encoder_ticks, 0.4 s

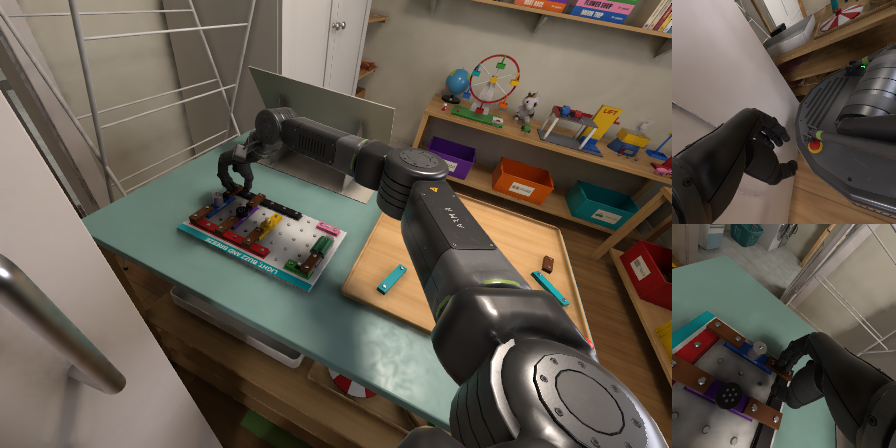R joints 97 44 -88 55 97 -49 -14, 709 -340 804, 3 1 -100, 93 37 3, 25, tips 15 25 124, 23 65 124, 6 66 124, -10 40 66, -22 39 59. L joints -55 23 2 96 128 -27 -128, 22 256 439, 5 -17 -98, -84 53 -13, 31, tips 15 -23 124, 21 -70 126, 4 -70 125, -12 -71 122, -28 -73 109. Torso joints 160. Base. Head -45 34. Camera 150 -62 1246, 47 -59 -66, -69 -71 14
3152,2549,1044,2679,3149,1487,1892,25,15,25,124,23,65,124,6,66,124,-10,40,66,-22,39,59,1427,2311,2066,3139,3501,1743,597,31,15,-23,124,21,-70,126,4,-70,125,-12,-71,122,-28,-73,109,160,0,0,2048,1536,2435

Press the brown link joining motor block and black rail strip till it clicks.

3155,2539,1025,2664,3161,1480,1881,33,14,26,124,25,74,127,7,73,127,-10,40,66,-21,39,59,1426,2314,2064,3144,3500,1748,602,31,15,-23,124,21,-70,126,4,-70,125,-12,-70,122,-28,-73,109,159,0,0,2048,1537,2435
